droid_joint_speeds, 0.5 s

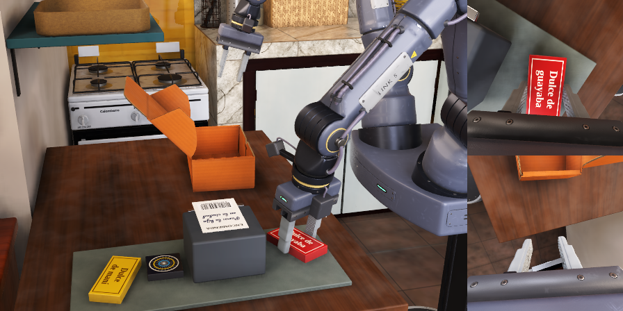R joints -8 7 -11 105 -24 53 -80, 454 -293 180, 28 -3 -96, 96 -6 28, 41. L joints 7 28 -13 102 -2 43 -82, 462 305 24, 9 -19 -98, -90 -43 0, 53. Torso joints 488. Base. Camera 763 1157 540, -20 -91 -37, -98 22 -1

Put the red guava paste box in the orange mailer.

[0.00, 0.00, 0.00, 0.00, 0.00, 0.00, 0.00, 0.63, -0.25, -0.23, -0.03, 0.00, -0.08, 0.24, 0.35, 0.54, 0.000, 0.000, 0.000, 0.000]
